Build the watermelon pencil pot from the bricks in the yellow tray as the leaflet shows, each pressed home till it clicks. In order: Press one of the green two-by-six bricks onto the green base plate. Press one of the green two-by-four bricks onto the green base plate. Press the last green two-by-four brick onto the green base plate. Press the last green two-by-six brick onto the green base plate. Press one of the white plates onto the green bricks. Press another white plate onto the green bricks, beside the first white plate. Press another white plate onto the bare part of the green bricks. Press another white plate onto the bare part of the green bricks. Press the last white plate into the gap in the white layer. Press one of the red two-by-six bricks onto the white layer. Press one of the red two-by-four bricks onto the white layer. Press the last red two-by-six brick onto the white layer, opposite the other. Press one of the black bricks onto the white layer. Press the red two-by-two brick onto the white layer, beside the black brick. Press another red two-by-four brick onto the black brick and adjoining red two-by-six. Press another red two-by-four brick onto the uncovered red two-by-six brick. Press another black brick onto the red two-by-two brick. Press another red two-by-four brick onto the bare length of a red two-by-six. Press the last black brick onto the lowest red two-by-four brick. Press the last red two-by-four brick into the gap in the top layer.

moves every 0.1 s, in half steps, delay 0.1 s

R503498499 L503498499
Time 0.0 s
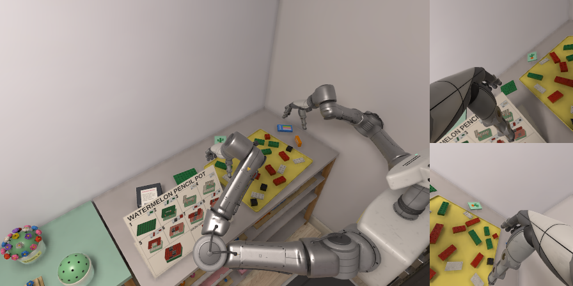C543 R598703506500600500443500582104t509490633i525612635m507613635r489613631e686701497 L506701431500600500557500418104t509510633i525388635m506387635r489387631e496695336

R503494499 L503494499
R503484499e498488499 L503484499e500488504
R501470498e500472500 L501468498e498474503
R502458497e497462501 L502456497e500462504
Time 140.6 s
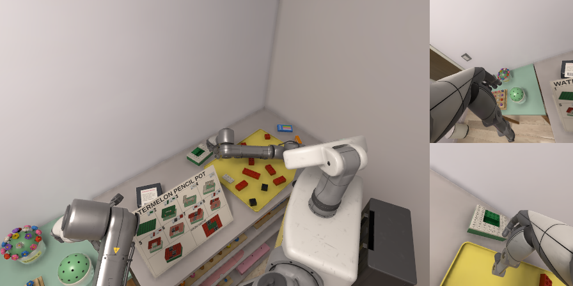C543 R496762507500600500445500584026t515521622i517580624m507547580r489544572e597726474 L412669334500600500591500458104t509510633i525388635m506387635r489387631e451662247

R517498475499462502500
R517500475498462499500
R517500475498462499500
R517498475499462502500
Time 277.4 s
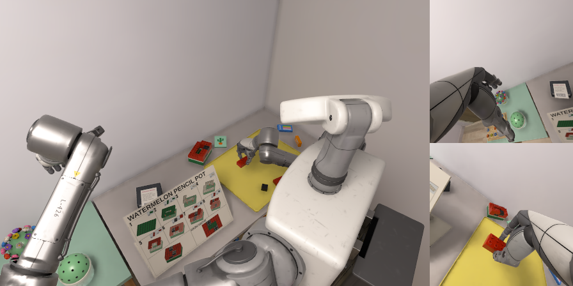C543 R533726463500600500437500578015t515528634i516570635m507549567r489547560e629711426 L404635362500600500579500438104t509510633i525388635m506387635r489387631e422628269

Rt501525492
R502504498t501525492 L502502498
R502516498t501525492e498516504 L502514498e500518504
R502530498t501525492e496534506 L502530498e498536504
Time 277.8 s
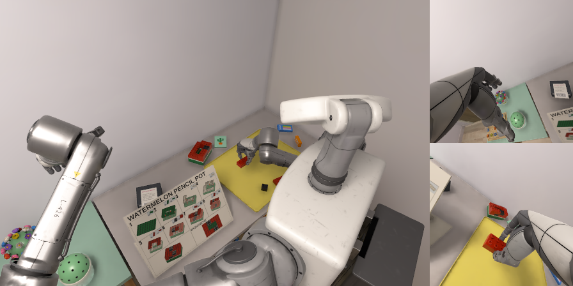C543 R533727463500600500437500578015t515528634i516570635m507549567r489547560e629711426 L404636362500600500579500438104t509510633i525388635m506387635r489387631e422629269

R500542500t501525492e496544502 L502544500e500546504
R500550500t501525492e500542496 L502550500e500548500
R502548500t501525492e500540498 L504546498e500546500
R502540498t501525492e498540500 L504540498e500542502
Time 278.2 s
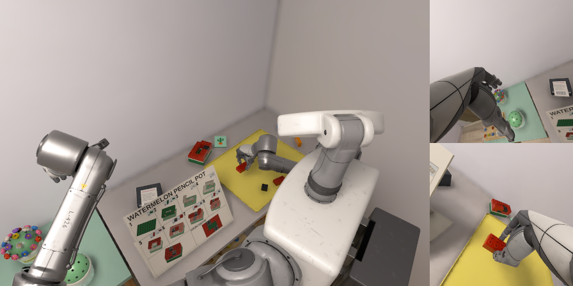C543 R533737463500600500437500578015t515528634i516570635m507549567r489547560e629719426 L403646363500600500579500438104t509510633i525388635m506387635r489387631e422638269

R502536498t500525492e496540502 L504536498e500540502
R502536500t500525492e496540502 L502536498e500540504
R502536500t500525492e496540504 L502534500e498540504
R502528500t500525492e494540508 L502528500e498536506
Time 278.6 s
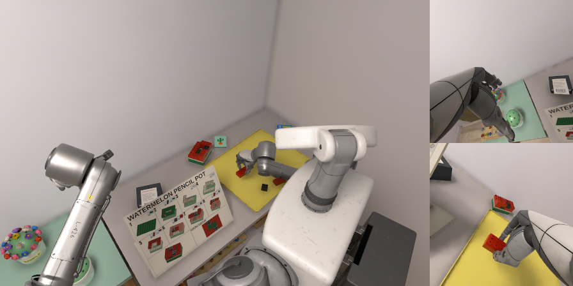C543 R533746463500600500437500578015t515528634i516570635m507549567r489547560e629728425 L404655362500600500579500438104t509510633i525388635m506387635r489387631e422646268

R502514498t500525492e494526510 L502514498e498522506
R502502498t500525492
Rt500525492
Rt500525492
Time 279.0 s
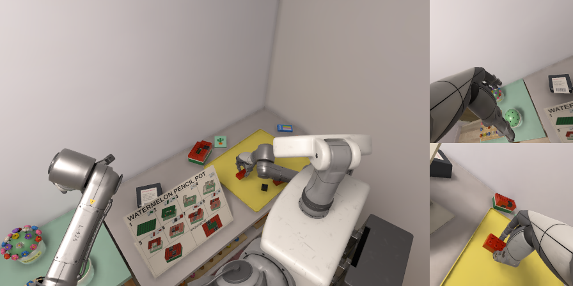C543 R533749463500600500437500578015t515528634i516570635m507549567r489547560e629733427 L404657362500600500579500438104t509510633i525388635m506387635r489387631e422651269

Rt500525492
Rt500525492
R498490502t500525492
R492478506500504500500t500525492
